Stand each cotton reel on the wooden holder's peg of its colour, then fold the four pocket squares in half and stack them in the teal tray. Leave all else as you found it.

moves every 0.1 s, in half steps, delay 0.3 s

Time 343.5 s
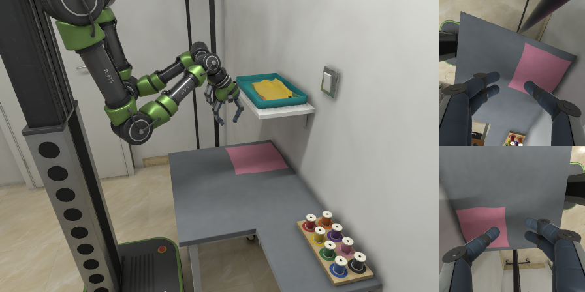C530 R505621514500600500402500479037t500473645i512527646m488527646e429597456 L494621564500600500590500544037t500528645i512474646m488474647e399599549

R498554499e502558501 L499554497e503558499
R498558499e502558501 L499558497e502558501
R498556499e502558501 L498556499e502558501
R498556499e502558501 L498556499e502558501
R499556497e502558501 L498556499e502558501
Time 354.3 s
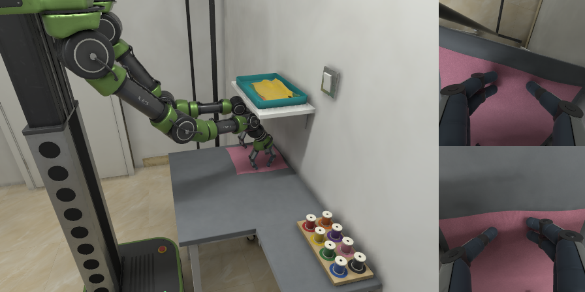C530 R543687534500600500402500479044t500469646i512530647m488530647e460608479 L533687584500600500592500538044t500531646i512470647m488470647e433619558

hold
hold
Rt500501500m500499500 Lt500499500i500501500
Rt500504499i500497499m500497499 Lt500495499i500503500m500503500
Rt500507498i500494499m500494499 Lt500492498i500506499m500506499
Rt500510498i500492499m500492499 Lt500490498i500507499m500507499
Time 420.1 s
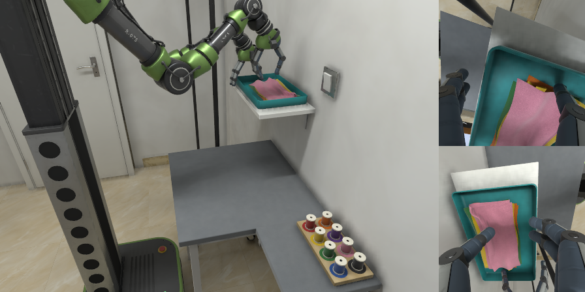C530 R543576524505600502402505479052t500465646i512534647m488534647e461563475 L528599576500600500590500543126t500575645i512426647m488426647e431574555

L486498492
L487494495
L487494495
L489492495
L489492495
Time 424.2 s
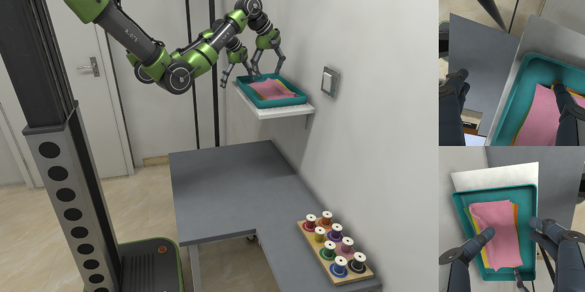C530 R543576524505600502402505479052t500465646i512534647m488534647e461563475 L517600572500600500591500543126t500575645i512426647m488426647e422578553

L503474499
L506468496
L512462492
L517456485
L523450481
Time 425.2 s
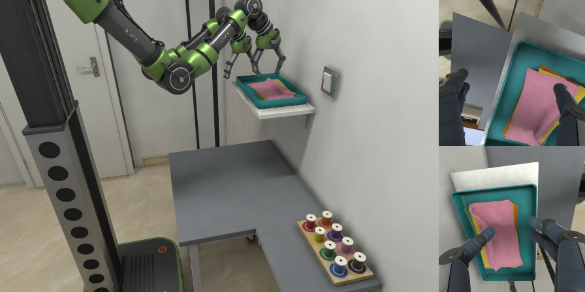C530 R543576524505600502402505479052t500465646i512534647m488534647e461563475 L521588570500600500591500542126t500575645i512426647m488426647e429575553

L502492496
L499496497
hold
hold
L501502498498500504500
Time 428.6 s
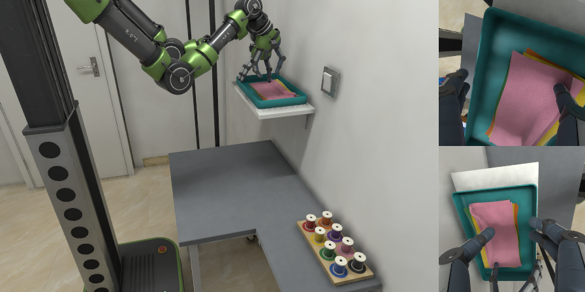C530 R543576524505600502402505479052t500465646i512534647m488534647e461563475 L536596567480598495588520542126t500575645i512426647m488426647e449562554

L512498498
L512498498
L512498498
hold
L504498500
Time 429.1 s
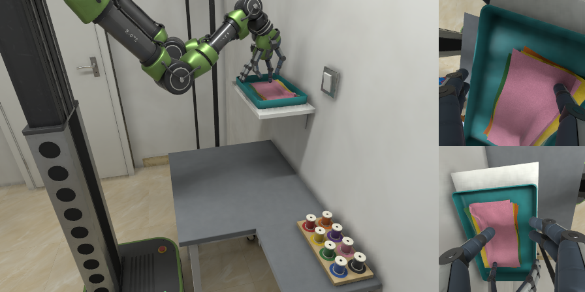C530 R543576524505600502402505479052t500465646i512534647m488534647e461563475 L538596567480598495588520542126t500575645i512426647m488426647e450561554

hold
hold
hold
L496496498
L497492497
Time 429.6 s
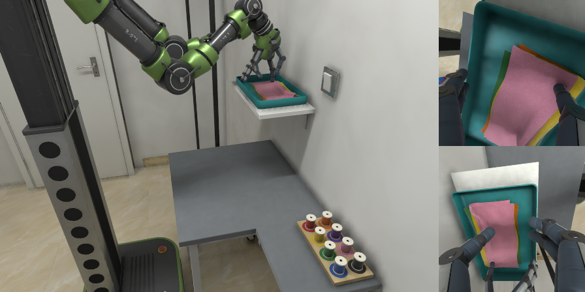C530 R543576524505600502402505479052t500465646i512534647m488534647e461563475 L540596567480598495588520542126t500575645i512426647m488426647e452559554

L497488497
L497482497
L496476498
L494472500
L488468497502500496500
L482464497500500494500
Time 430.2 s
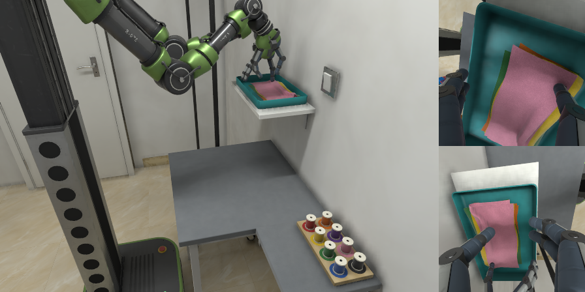C530 R543576524505600502402505479052t500465646i512534647m488534647e461563475 L540595567480598495588520542126t500575645i512426647m488426647e452559554

L469460491503500488500
L459454489503500482500
L451454488504500480500
L453456489503500482500
L462466493504500486500
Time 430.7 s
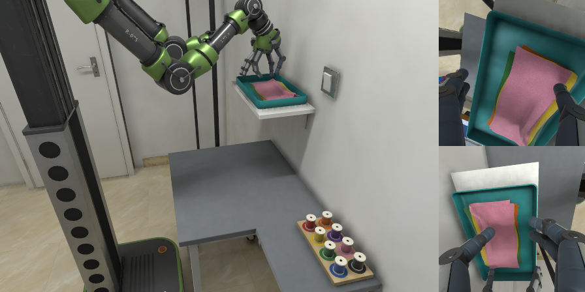C530 R543576524505600502402505479052t500465646i512534647m488534647e461563475 L538589567482598496589518542126t500575645i512426647m488426647e451561554

L473476493502500490500
L484486496
hold
hold
hold
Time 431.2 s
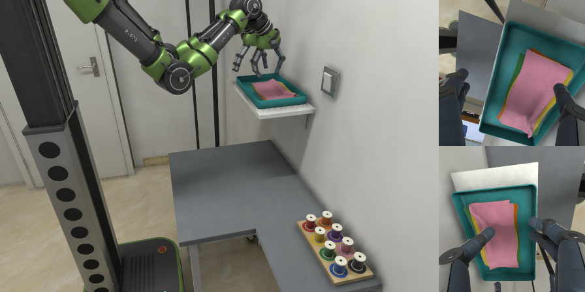C530 R543576524505600502402505479052t500465646i512534647m488534647e461563475 L530581565494600498590506542126t500575645i512426647m488426647e442567553

hold
R493498497t500496500i500504500m500504500 L494498498
R491500496t500488500i500512500m500512500 L491500496
R483500495t500480500i500520500m500520500 L484500496
R475502492t500477500i500523500m500523500 L476500494501498498500
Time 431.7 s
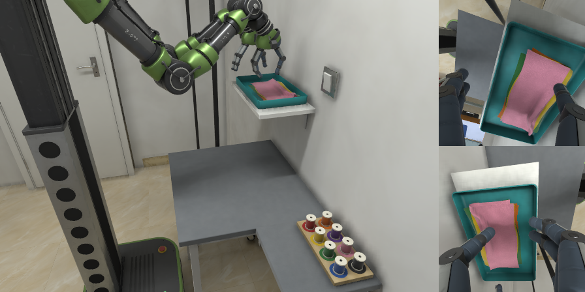C530 R543576524505600502402505479052t500465646i512534647m488534647e461563475 L530580565495600499590505542126t500575645i512426647m488426647e442568552

R465502490499500502500 L470500494
R460504487t500491499 L464500492
R455504488 L461500490501500498500
R455502488499500502500 L459500489501500498500
R455504488 L461500490
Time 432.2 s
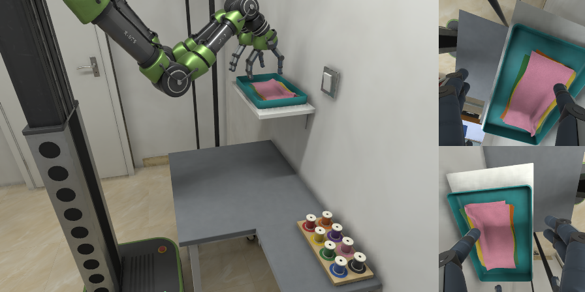C530 R539577523505600501402505479102t500440646i512559647m488558647e459565474 L526581565496600499590504543126t500575645i512426647m488426647e439569552

R456502486 L461500490501500498500
R456504486499500502500 L461502490501498498500
R456504486 L461502490
R455504488 L461500490501498498500
R455504488499500502500 L460500492501500498500
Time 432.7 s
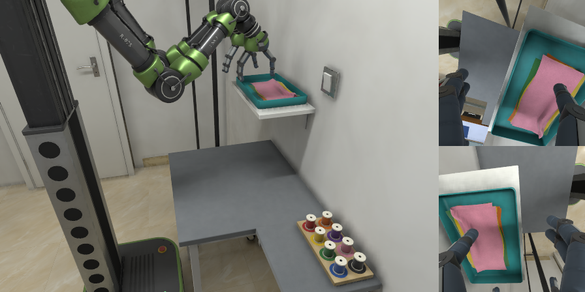C530 R531577521504600501402504479105t500438645i512560647m488560647e454568472 L519581563497600499590503543126t500575645i512426647m488426647e434573551

R456504486 L460502492
R458504487 L460502492501500498500
R458506487499500502500 L461504490
R457508488t500496500i500505500m500505500 L461506490501498498500
R457512488t500487500i500513500m500513500 L461506490
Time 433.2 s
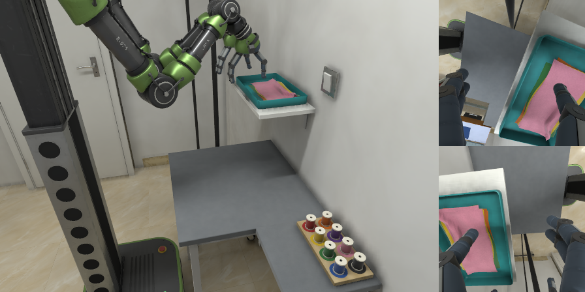C530 R523578518503600501402503479105t500438645i512560647m488560647e449572470 L512581561499600500590501544126t500575645i512426647m488426647e427576550

R457514488501500503500t500489501 L461508490501500498500
R460516487t500492500i500508500m500508500 L463510491
R460518487t500497500m500503500 L463512491
R462520488499500502500 L464514492
R462520488 L464514492
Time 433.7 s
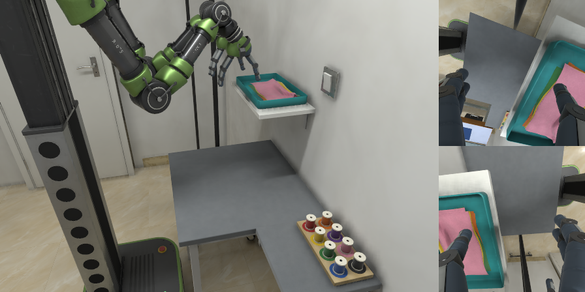C530 R515580516502600501402502479126t500427646i512573647m488572647e443575467 L505583560500600500590500544126t500575645i512426647m488426647e420579549

R462522488 L464516492
R462522488 L464516492
R462522488499500502500 L463516491
R462522488 L463514491
R465520490 L466514492
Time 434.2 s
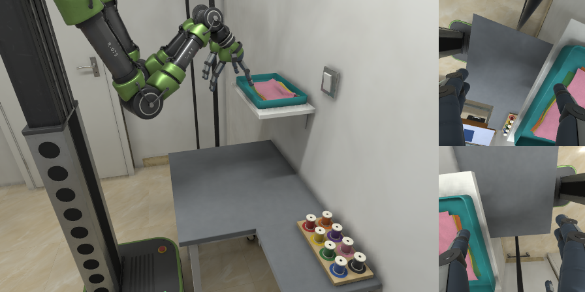C530 R508585514501600501402501479126t500425646i512574647m488574647e438578463 L498586558500600500590500544126t500575645i512426647m488426647e413581549

R468518489 L471512492
R475512492 L476510494
R483508495 L483506495
hold
R494502498
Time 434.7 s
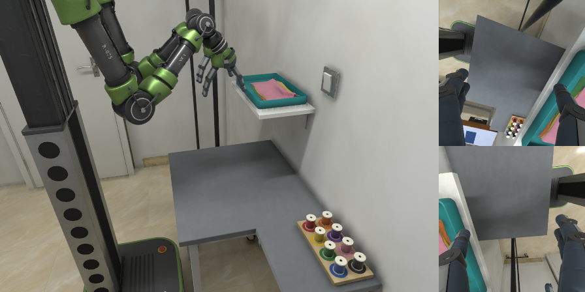C530 R501589512500600500402500479126t500425646i512574647m488574647e432580459 L492589557500600500590500544126t500575645i512426647m488426647e406583548

hold
hold
hold
hold
hold
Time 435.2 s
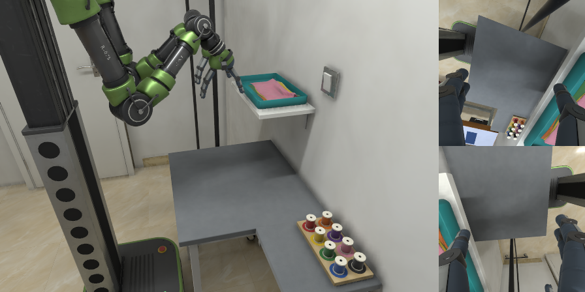C530 R500590512500600500402500479126t500425646i512574647m488574647e430581458 L490590557500600500590500544126t500575645i512426647m488426647e403583548

hold
hold
hold
hold
hold
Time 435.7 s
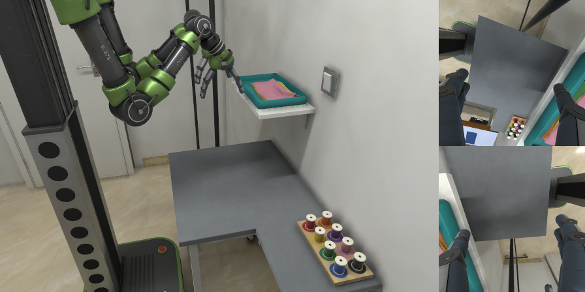C530 R500590512500600500402500479126t500425646i512574647m488574647e430581458 L490590557500600500590500544126t500575645i512426647m488426647e403583548

done
